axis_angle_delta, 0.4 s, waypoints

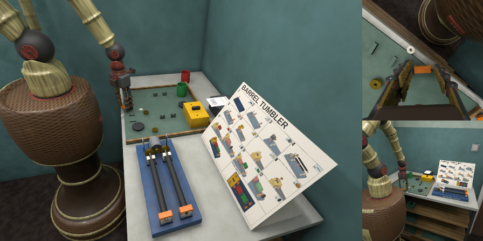R 331 7 33, 0 0 -100, -72 69 -1, 51. Base. Camera 448 -859 604, 17 77 -62, 98 -18 4

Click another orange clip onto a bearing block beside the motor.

position: 0.0 0.0 0.0; rotation: -0.36 0.45 -0.82 0.2; gripper: 2.6
